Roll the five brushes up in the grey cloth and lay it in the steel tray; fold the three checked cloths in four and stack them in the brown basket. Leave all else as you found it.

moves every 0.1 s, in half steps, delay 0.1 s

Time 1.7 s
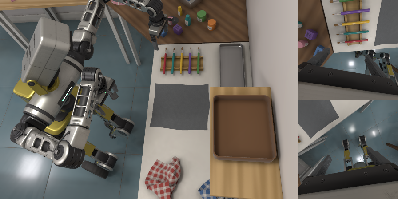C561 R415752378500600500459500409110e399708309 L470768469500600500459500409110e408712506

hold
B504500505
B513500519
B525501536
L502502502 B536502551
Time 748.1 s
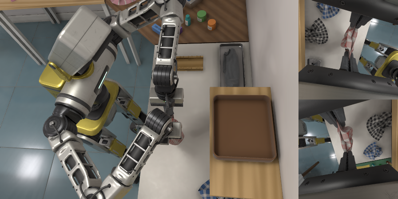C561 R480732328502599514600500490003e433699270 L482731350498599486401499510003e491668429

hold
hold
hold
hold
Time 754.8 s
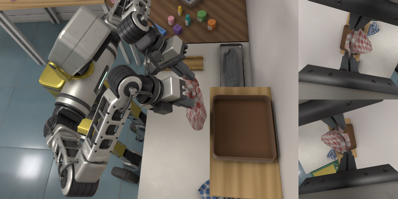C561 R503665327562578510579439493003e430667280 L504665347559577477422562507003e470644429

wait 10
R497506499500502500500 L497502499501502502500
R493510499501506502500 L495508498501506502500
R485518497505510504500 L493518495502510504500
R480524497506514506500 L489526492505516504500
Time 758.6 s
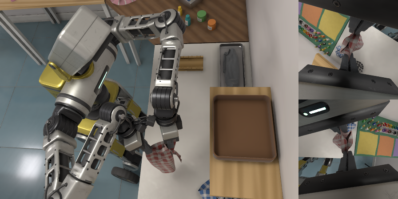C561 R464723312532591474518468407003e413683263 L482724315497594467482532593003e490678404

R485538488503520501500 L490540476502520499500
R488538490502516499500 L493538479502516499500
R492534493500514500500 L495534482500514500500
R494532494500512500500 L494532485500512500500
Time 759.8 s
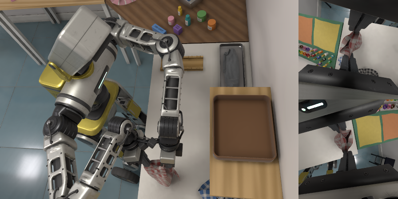C561 R460743307524592468492469405003e413691261 L478745305489595470508531595003e488691394

L499504498
hold
hold
hold
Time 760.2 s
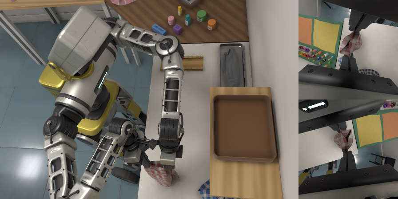C561 R459744307523592468491469405003e413692260 L478746305488595470509531595003e487692393

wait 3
R500502504 L500502504
R500504509500502500500 L502506508
R500508513 L501510515
R500512521 L501514520
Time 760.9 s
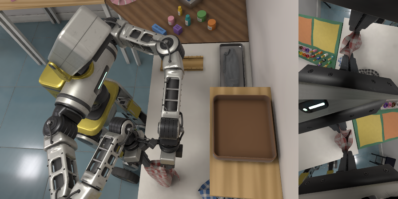C561 R459744308523592468491469405003e414692261 L478747306488595470509531595003e488692394

R501518527 L502518526
R501520531 L503520532500502500500
R500522534e541496521 L503522535
R501524536e543498522 L501524536e516500535
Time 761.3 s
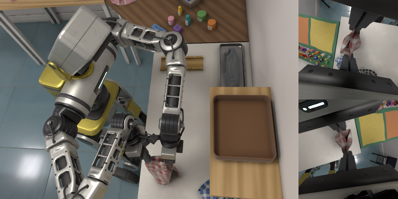C561 R460748313523592468491469405003e421693264 L479750311488595470509531595003e491693399

R501524536 L501526536
R501526536 L503526535
R503526535 L503528535
R502526533 L502528533
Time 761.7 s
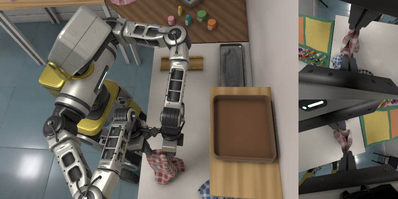C561 R460753321523592468490469405003e431693269 L479756319488595470509531595003e495694406

R502528533 L502528533
R502528533 L502528533
R502528533 L502528533
R500528534 L502528533e509504529
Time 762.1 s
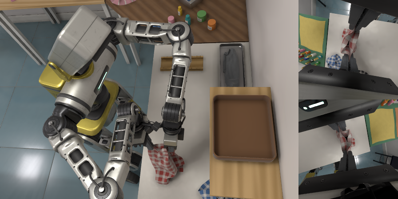C561 R460759328523592468490469405003e439697275 L480762326488595470509531595003e498697413

R500528534 L500528534e508504528
R502528533 L502528533e507506526
R502528533 L502528533
R503528535 L503528535
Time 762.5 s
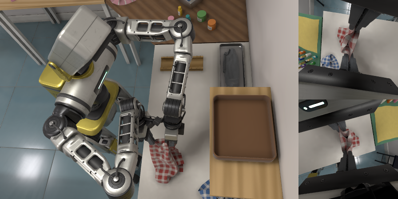C561 R460766336523592468490469405003e447701283 L480768333488595470509531595003e499698418

R503526535 L503528535
R503526535 L503528535
R504526534 L504526534
R504526534 L504526534
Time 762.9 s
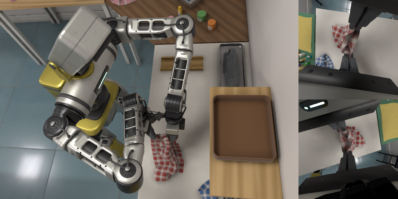C561 R461772343523592468490469405003e452706290 L480774341488595470509531595003e501701425

R503526535 L503526535
R503528535e518516538 L503526535
R504526534 L503528535
R504526534 L504528534e502506529
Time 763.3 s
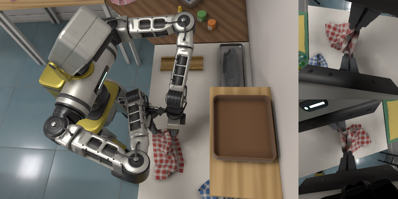C561 R462778351523592468490469405003e457711299 L481780349488595470509531595003e501703431

R502526533 L503526532e502504526
R502524530 L502522530e501504524
R503520528 L502522529
R502516521 L503516523
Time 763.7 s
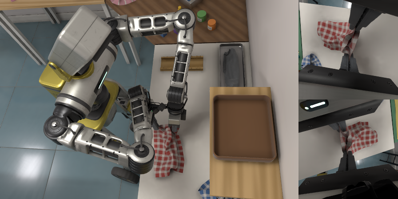C561 R462783358523592468491469405003e459715306 L482786356488595470509531595003e501705437

R501512515 L501512515
R500506509 L502508508
R500502504
hold
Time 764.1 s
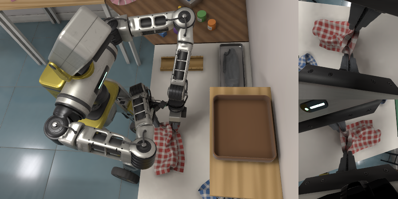C561 R463786362523592468490469405003e460717310 L482789359488595470509531595003e501706440

hold
hold
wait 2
R501504502 L499502503
R501506506 L501504506
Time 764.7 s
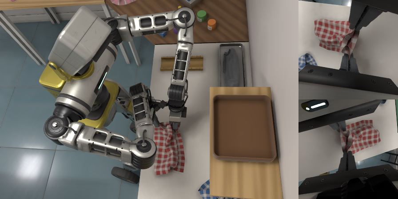C561 R463786362523592468491469405003e460717310 L482789359488595470509531595003e501706440

R501508511 L501508511
R500512513 L501512515
R500516518503500501500 L501516520
R503520523 L501518524502500499500
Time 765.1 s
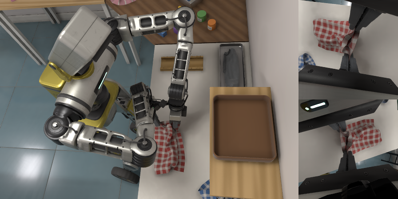C561 R463788364523592468490469405003e460719312 L482790362488595470509531595003e501707442

R502522526502500499500 L502520526
R502522526502500499500 L502522526502500499500
R502520526 L501522527
R502522526503500501500 L501520527503500501500
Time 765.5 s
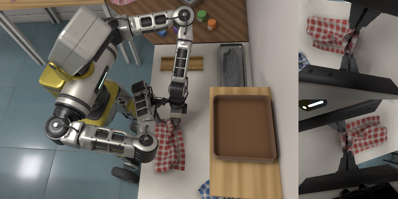C561 R463792369523592469490471405003e461722317 L483795367489595471509530595003e500709446

R502522526504500500500 L502520526
R502522526504500500500 L502520526504500500500
R501524524504500500500 L502520526506500499500
R501524524504500500500 L502518526
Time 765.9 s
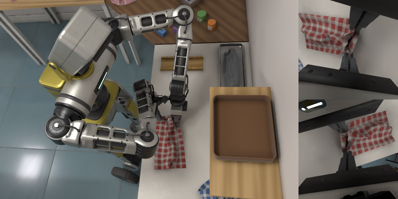C561 R464797375523593471491473404003e460726322 L483799373489596473509528596003e500711449

R501522524507500501500e498510517 L503516523505500502500
R503522523507500501500 L501514524507500501500
R502520521 L501512520507502501500
R501516515504500500500 L501510515
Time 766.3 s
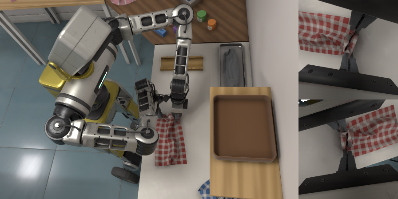C561 R464802380522594475491477403003e460729325 L484803378488597477509524597003e499712451

R501510511504500500500 L503508510503500501500
R501506506 L501504506
L500502504
hold
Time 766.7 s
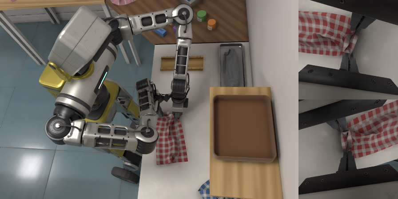C561 R465805383522595477490479403003e459730327 L484805380488597479509522597003e499712452

hold
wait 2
R500502504503500501506 L501500502504500498510
R501502506504500500517 L501502506506500499518
R501502511507502501500 L501504511509502500500
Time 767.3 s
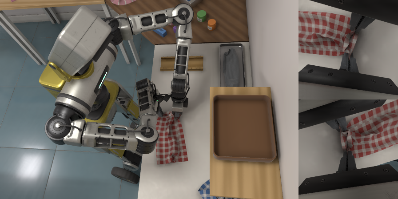C561 R465805383522595478491480403007e459731327 L484805381488597480509521597003e499712452

R501502515509502500509 L503502514509500500508
R501504515509500500500 L502502517509500500500e502492495
R500502518507500501500 L503502519509500500500e502490495
R500502521507500501500 L503502519506500499500e498500505
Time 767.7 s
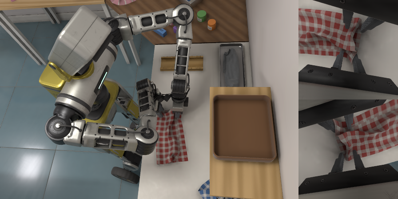C561 R465806386522596483490485402029e459732326 L484805384488598487510515598029e499711451

R500500522505500502500 L505502522504500500500e496504518
R501500524505500502500 L504500525504500500500e496502514
R500500525505500502500 L505498522506500499500e498496513
R499500523505500502500 L505500522
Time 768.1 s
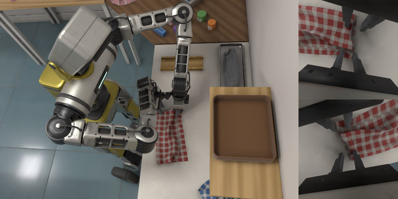C561 R465806391521597488490490401029e458733328 L485806389488599491510510599029e499711453

R500498521505500502503 L504500520504500500503
R498490517505500502500 L506490515506500499500
R494482510506500503500 L507480510506500499503
R493474504505500504500 L508472503506500499500
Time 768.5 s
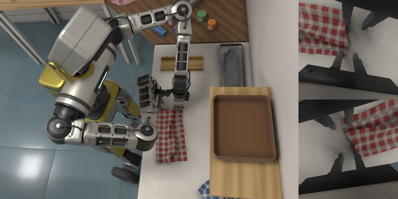C561 R465805395519598492490493401032e458733330 L486805393489599495510506599032e498710455

R493468499506500506503 L508468498506500499500
R493466499507500505500 L509466495506500499500
R493468499507500505500e505484484 L507468496504500500503
R493474499505500504500 L506474499504500500500
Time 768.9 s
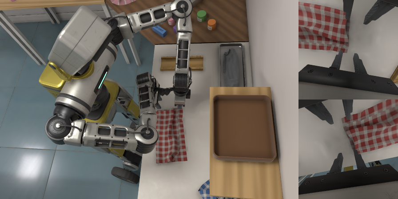C561 R463797396515599497490498400035e459730326 L488797393490600500510501600036e499704455

R495480498 L504482500
R497490499501502502500 L504490498
hold
hold
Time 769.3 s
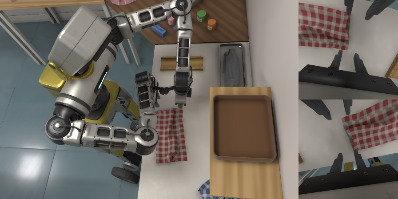C561 R462794395513599499490500401035e459729325 L489794393490599501510500600036e499703454

R499502494500498500503 L500500496
R497506486501498502505 L502500490
R496510475501498502500 L505498484500498500500
R495514464500498504504 L506498477
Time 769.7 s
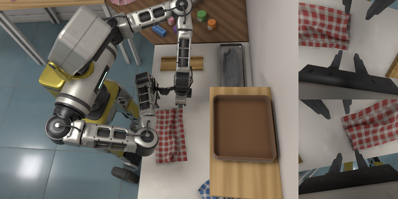C561 R461795393513599499491500400040e459730322 L490794391490599501509500600036e499703453

R494516458500496504500 L507498474501496502500
R495518455500496504503 L506498472
R493516456501496506500 L507496471500496500500e505496475
R493516456501496506503 L507496471e505492475
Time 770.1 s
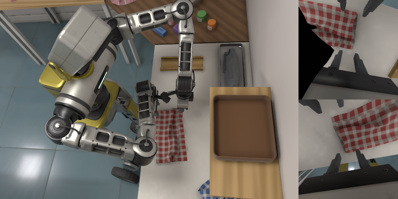C561 R460798385510599500493500400047e457730315 L491793386489599501507499600036e500704449

R494516458500496504500 L508496473500496500500
R495518464500498504500 L506498472500496500500
R496518475499498503500 L507498474500496500500
R498518483 L508496473500496500500
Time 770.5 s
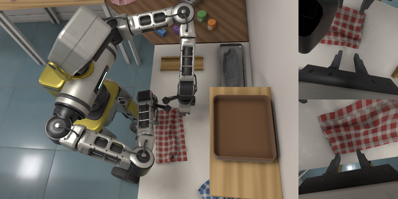C561 R459802376506600500495501400050e454731305 L492792379489599501504499600036e501704442

R500520491 L507496471500496500500
R499520498 L507498471
R500518500 L507498474500496500500
R501516502e500504504 L505498475
